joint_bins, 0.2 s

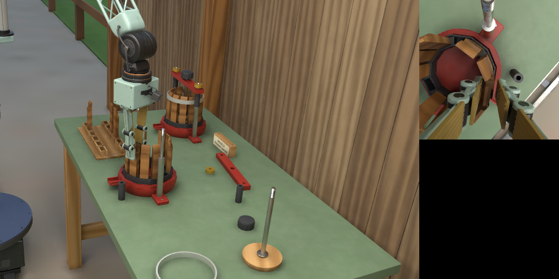R joints -9 56 87 0 37 2, 903 139 147, 0 0 -100, 12 -99 0, 25. Torso joints 239. Base. Camera 1955 -819 832, -57 72 -40, 76 65 9

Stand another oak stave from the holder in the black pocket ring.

128 121 128 128 135 128 36 128 128 128 128
